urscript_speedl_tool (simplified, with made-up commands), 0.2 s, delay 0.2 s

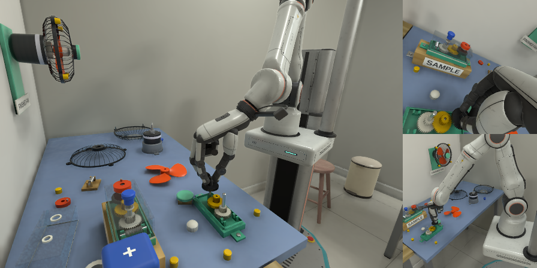R 38 279 519, -6 100 -3, -99 -6 -9, 3, tips 20 54 177, 34 81 179, 9 76 177, -14 58 84, -31 58 76. Base. Camera 1176, 1 29 96, 100 -4 0

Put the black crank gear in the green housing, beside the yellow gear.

speedl(in_tool([0.003, -0.001, 0.018, 0.00, 0.00, 0.00]), a=5)
rq_move(255)
set_thumb([0.000, 0.000, 0.000])
set_index([0.000, 0.000, 0.000])
set_middle([0.000, 0.000, 0.000])
set_ring([0.000, 0.000, 0.000])
set_little([0.000, 0.000, 0.000])
set_base([0.000, 0.000, 0.00])
